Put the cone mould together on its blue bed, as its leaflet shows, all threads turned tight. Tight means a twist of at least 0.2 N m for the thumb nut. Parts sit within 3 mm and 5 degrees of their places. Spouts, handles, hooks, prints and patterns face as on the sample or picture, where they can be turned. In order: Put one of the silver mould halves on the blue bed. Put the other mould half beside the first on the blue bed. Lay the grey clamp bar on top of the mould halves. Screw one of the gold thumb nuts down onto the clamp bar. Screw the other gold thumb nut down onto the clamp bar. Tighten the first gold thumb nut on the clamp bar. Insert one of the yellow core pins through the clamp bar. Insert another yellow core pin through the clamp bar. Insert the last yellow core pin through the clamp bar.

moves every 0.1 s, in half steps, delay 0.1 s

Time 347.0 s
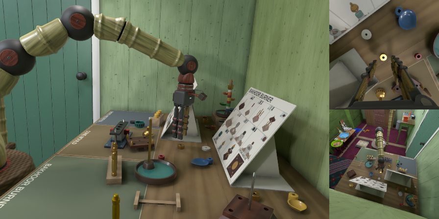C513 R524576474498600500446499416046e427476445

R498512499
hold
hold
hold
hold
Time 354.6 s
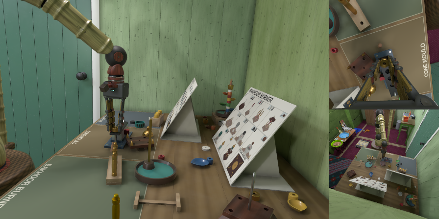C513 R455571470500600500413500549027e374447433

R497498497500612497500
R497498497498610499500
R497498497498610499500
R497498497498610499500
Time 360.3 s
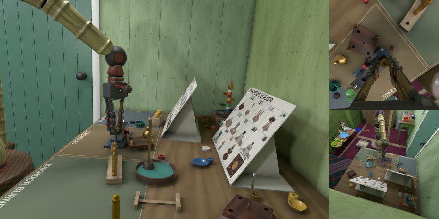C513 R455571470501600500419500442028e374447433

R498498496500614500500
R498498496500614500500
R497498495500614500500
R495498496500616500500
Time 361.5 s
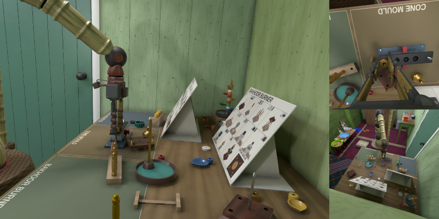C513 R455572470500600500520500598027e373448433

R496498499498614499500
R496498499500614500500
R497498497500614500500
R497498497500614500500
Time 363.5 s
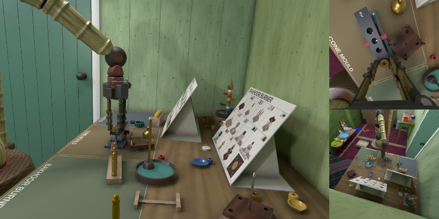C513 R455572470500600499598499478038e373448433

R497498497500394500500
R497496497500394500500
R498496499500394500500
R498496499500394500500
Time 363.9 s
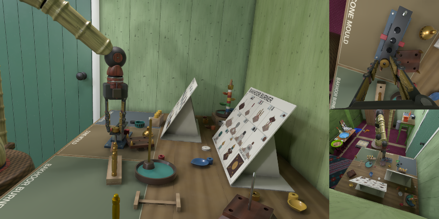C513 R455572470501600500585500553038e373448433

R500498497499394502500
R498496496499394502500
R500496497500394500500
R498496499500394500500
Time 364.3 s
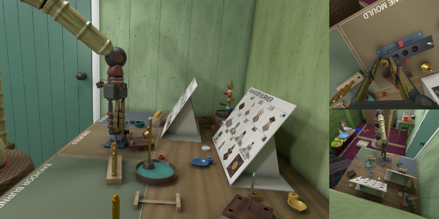C513 R455572470500600499533501595038e373448433

R498498499500394500500
R498498499500394500500
R500496497500394500500
R500496497500394500500
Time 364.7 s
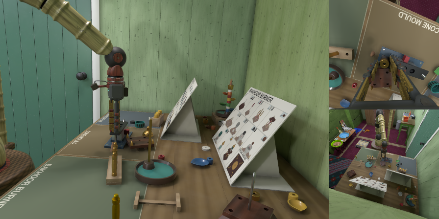C513 R455572470501600500448501586038e373448433

R498496499500394500500
R498498499500394500500
R498496499500394500500
R498496499500394500500
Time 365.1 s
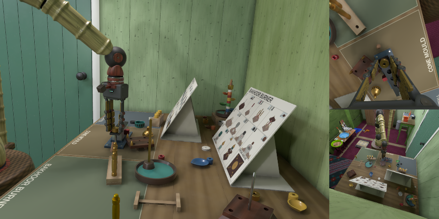C513 R455572470501600500403501525038e373448433

R498496499500394500500
R498498499500394500500
R498498499500394500500
R497496500500394500500
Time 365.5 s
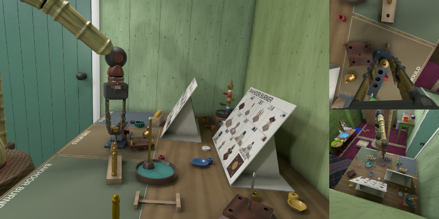C513 R455572470500600500409500458038e374448433

R496496499500394500500
R497496497500394500500
R498498499500394500478
R498498499500394500500
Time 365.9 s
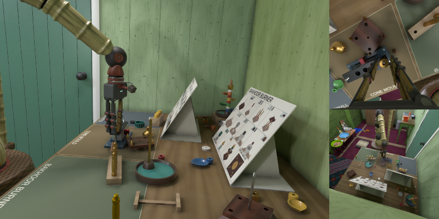C513 R455572470500600500474500403038e374448433

R498496499500408500500
R498496499501484498500
R498496499501564498500
R497498497500606500500
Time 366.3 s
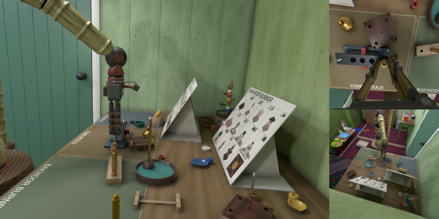C513 R455572470501600500489500401028e373448433

R497498497500614500500
R497498497500614500500
R497498497500614500500
R497498497500614500500
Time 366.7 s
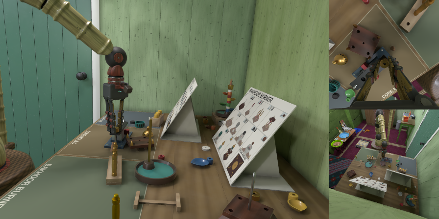C513 R455572470501600500419500441028e373448433

R497498497500614500500
R497498497501614498500
R497498497501614498500
R497498497500614500500
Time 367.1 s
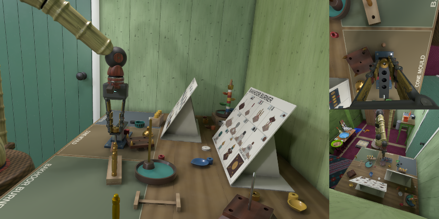C513 R455572470501600500401501510028e373448433

R497498497500614500500
R497498497500614497500
R497498497498614499500
R497498497500612500500
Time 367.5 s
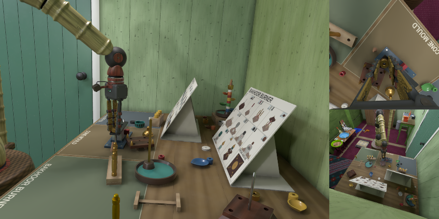C513 R455572470501600500441501580028e373448433

R497498497498612499500
R497498497498614499500
R497498497498614499500
R497498497498614499500
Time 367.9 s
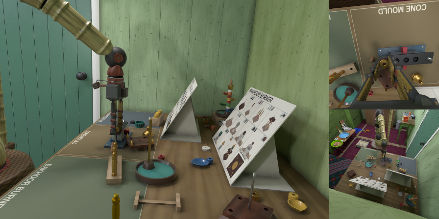C513 R455572470500600500529500596028e373448433

R497498497498614499500
R497498497500614500500
R497498497500614500500
R497498497500614500500
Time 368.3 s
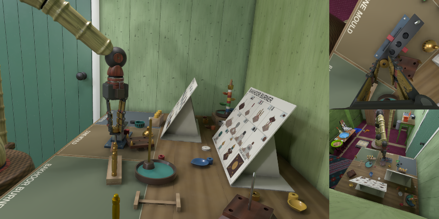C513 R455572470500600500591500542028e373448433

R497498497500612500500
R497498497500612500500
R497498497500614500511
R497498497500614500500
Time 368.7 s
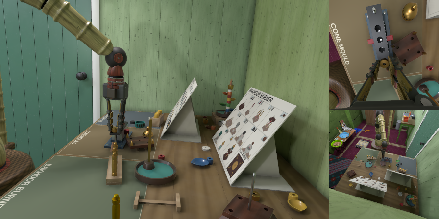C513 R455572470500600500596500472028e373448433

R497498497500606500500
R497498497500568500500
hold
R498496499498504499500
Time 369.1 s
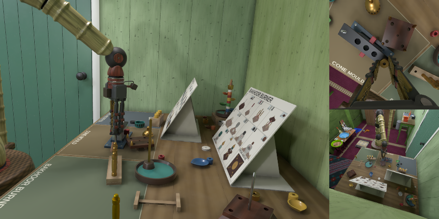C513 R455572470500600500562500422031e374448433

hold
hold
hold
R497498497500454500500
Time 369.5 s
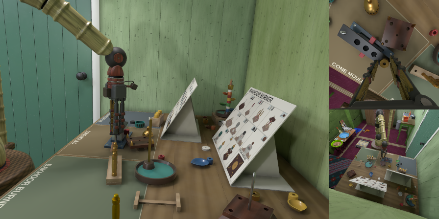C513 R455572470501600499562499421039e374448433

R497498497502406501500
R497496497502386501500
R498496499500386500500
R497496497500388500500
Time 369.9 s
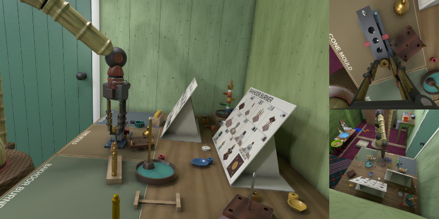C513 R455572470500600500597500474039e374448433

R497496497500388500500
R498496496500386500500
R500498497500386500500
R498498499500386500500
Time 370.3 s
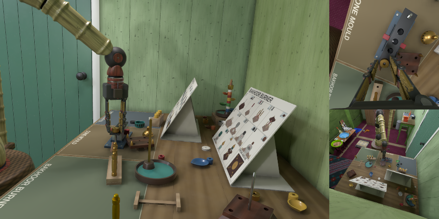C513 R455572470501600499584500554039e373448433

R498498499500386500500
R497496497500386500500
R498496496500386500500
R500496497500386500500
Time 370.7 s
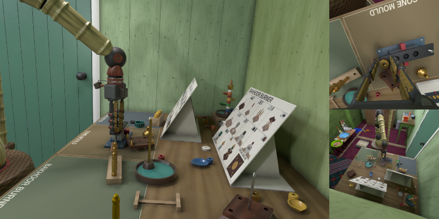C513 R455572470501600500517500599039e373448433

R498498499500386500500
R498498499499388502500
R498496499500388500500
R498496499500386500500
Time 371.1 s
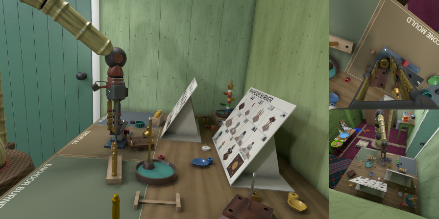C513 R455572470500600500431500572039e373448433

R498496499500386500500
R498498499500386500500
R500496497500386500500
R498496499500386500500
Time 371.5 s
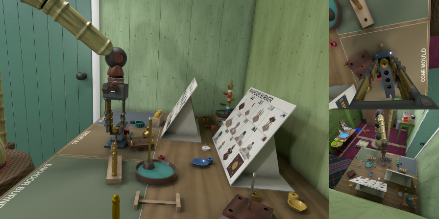C513 R455572470500600500400500507039e374448433

R498496499500386500500
R498498499500386500500
R498498499500388500500
R497496500500388500500
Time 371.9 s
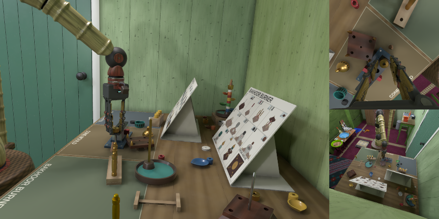C513 R455572470500600500428500431039e374448433

R497496500500386500478
R498496499500386500500
R497498497500402500500
R497498497501478498500
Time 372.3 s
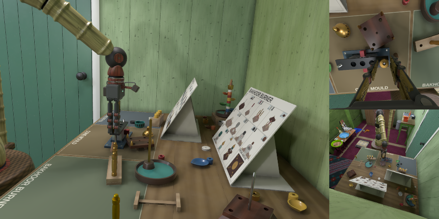C513 R455572470500600499509499400034e374448433

R498496499501562498500
R498496499500606500500
R500496497500614500500
R500496497501614498500
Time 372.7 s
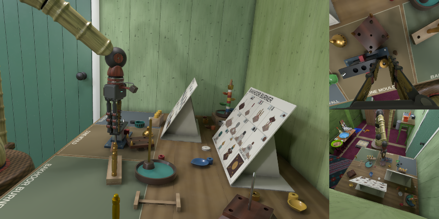C513 R455572470501600499450500413028e374448433

R500496497501614498500
R500496497501614498500
R498496496501614498500
R498496496501614498500
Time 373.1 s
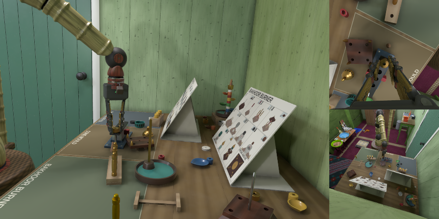C513 R455572470500600500405500468027e374448433

R498496496501614498500
R498496496500614497500
R498496496500614497500
R498496496498614499500e505496504
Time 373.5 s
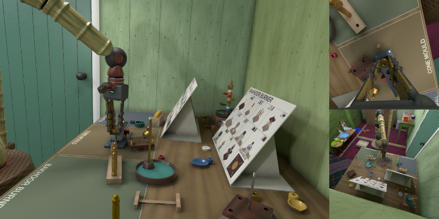C513 R455572470500600500413500549027e374448433

R498496496498614499500
R497496497498614499500
R495496496498612499500
R495496496498612499500
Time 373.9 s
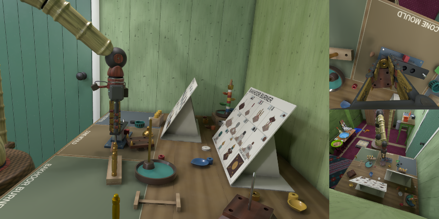C513 R455572470500600500478500597027e374448433

R495496496498614499500
R497496497498614499500
R497496497498614499500
R497496497500614500500
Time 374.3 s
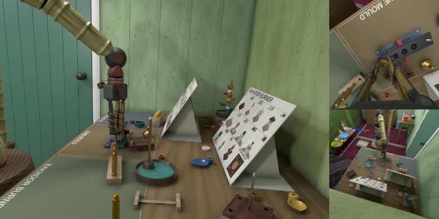C513 R455572470501600500557500582027e374448433

R497496497500614500500
R496496499500614500500
R496496499500614500500
R496496499500614500500
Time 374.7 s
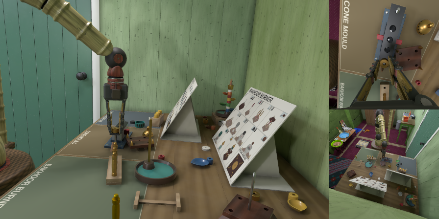C513 R455572470500600500600500503027e374448433

R496496499500614500511
R498496499500614500500
R498496499500606500500
R498496499500568500500
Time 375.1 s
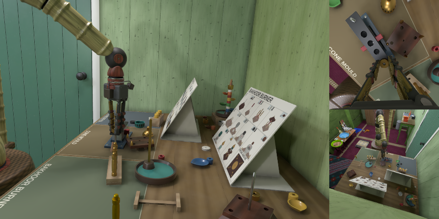C513 R455572470500600500571500429029e374448433

hold
hold
hold
hold
hold
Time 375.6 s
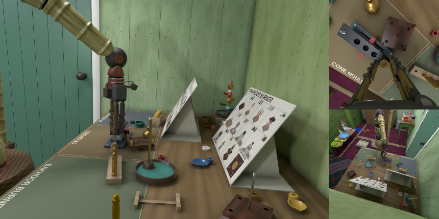C513 R455572470500600500563500422039e374448433

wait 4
R497494497
R497490497
R498476496
R501462490500498500506
R507452464500492497500
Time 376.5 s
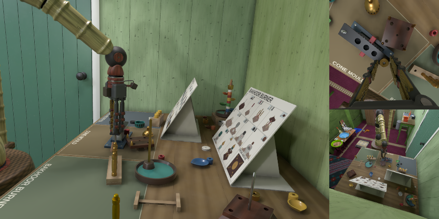C513 R455569470500600500563500422039e372447432

R510450435500484497500
R515458418501474496500
R516470414500466494500
R517480412497462495500
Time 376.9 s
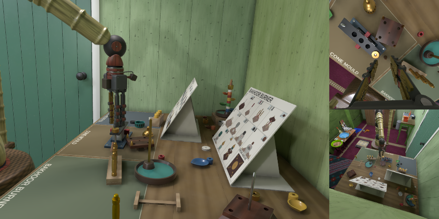C513 R458561456503600501573498432045e366445427

R519482413495462493500
R521484413495462493500
R521486413495462493500
R524488413495462493500
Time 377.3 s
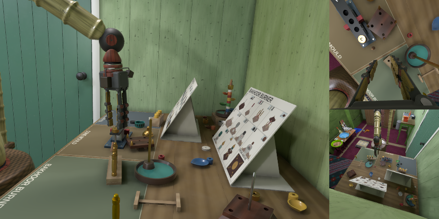C513 R462558441507600500587494452045e364444424

R527490416495462493500
R530490415495462493500
R534492416494462492500
R539494417492462494500
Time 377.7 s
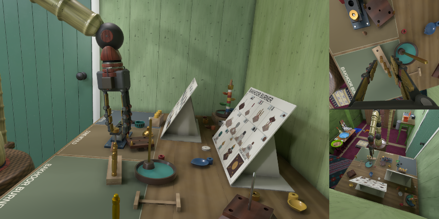C513 R467556423511599500597489478045e364444422

R543494421492462494500
R548496425492462494500
R552496429491462492500
R559498434491464492500
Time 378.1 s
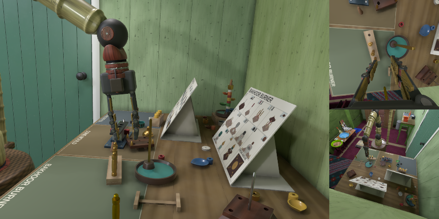C513 R478555404516599500598484510045e373446418

R565498439492464494500
R569502446492462494500
R574502453491462492500
R576504463489464491500
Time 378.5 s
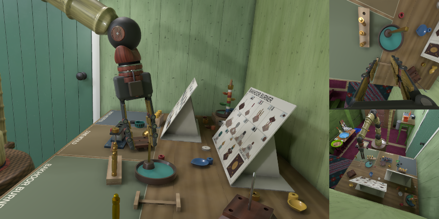C513 R491556393519598500592482534045e382448414

R580504471489464491500
R583504476491464492500
R586506482491464492500
R586508489488464492500
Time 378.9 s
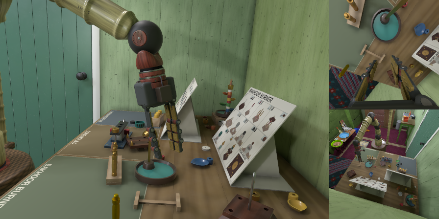C513 R508557386524597499579481559045e395454410

R586508495488462492500
R585508499488462492500
R587510500489464491500
R585512504488464492500
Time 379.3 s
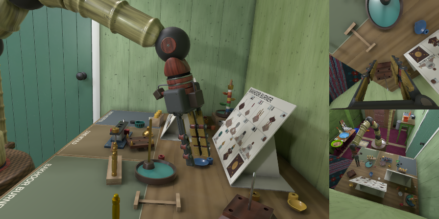C513 R529560384529596499556484581045e413464407

R586514507488464492500
R586516510487464491500
R583518510487464491500
R582522512487466491500
